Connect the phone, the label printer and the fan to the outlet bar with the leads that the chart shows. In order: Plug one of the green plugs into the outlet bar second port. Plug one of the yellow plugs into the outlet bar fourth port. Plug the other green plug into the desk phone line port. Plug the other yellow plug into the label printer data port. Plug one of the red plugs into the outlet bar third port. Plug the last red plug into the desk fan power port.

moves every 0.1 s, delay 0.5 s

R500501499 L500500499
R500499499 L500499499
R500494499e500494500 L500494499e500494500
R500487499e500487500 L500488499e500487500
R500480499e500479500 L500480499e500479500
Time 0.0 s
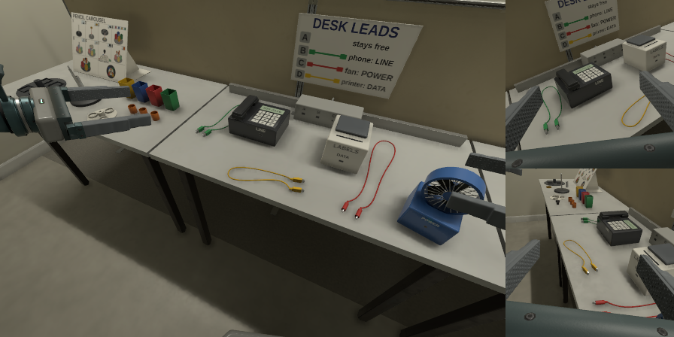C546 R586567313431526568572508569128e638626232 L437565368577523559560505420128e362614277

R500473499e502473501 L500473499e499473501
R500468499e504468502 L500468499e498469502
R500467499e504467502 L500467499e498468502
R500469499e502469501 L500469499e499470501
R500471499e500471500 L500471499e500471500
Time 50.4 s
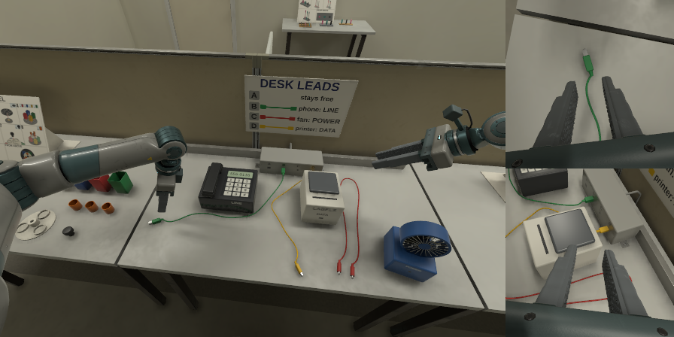C546 R594616373442571540557500582035e662560266 L425656361466594492477500597033e376585321

L490514497
L484522495
L480529494
L480532494
L482532495
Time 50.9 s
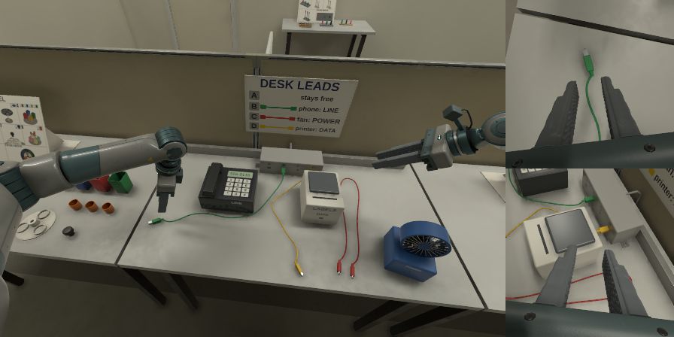C546 R594616373442571540557500582035e662560266 L425657361466594492476500597030e376586321

L487529496
L492525497
L496522497
L497519498
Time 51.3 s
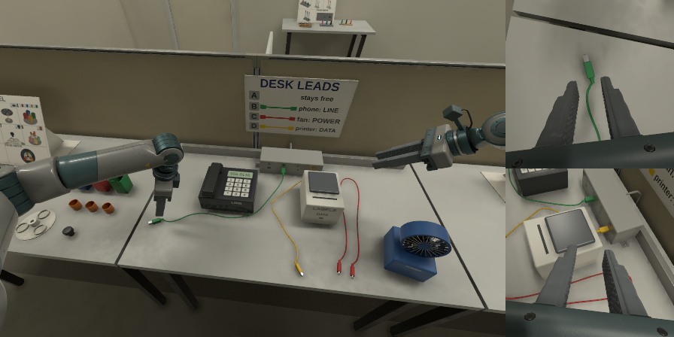C546 R594616373442571540557500582035e662560266 L421662360466594492476500597030e374587318

L498513499
hold
hold
hold
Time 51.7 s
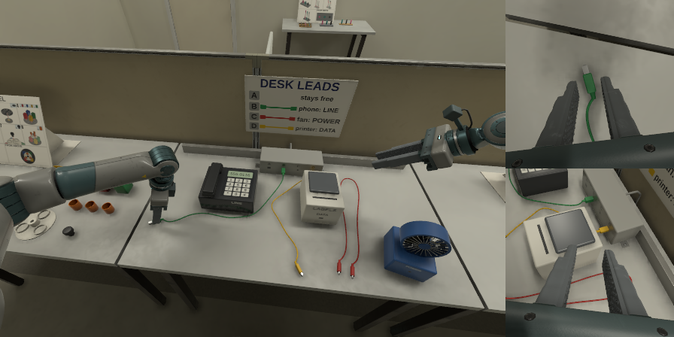C546 R594616373442571540557500582035e662560267 L416672359466594491476500597030e372590315

L500501499500500500470
hold
hold
hold
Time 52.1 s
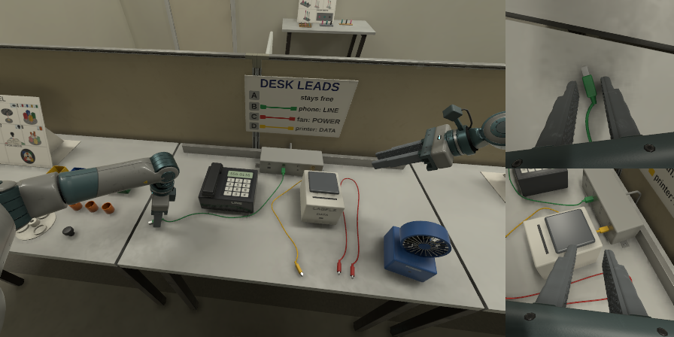C546 R594616373442571540557500582035e662560266 L416677358466594492476500597030e373592314

hold
hold
L500491500500503500500
L501480500500506499500
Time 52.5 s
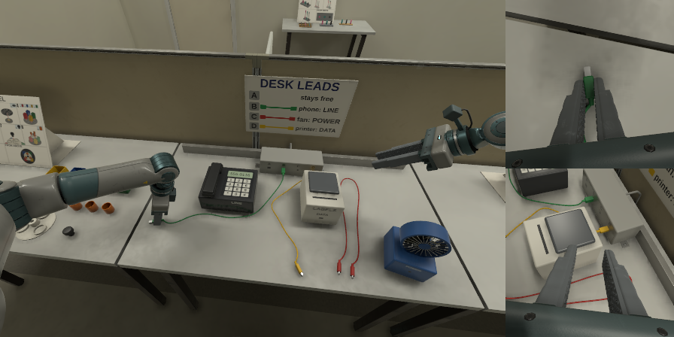C546 R594616373442571540557500582035e662560267 L416677358466594492476500597012e373592314

L505468501500514498500e492481502
L511463502500521497500
L519469503500529496500
L525478503499534495500
L529487503499537496500
L531491503499538496500
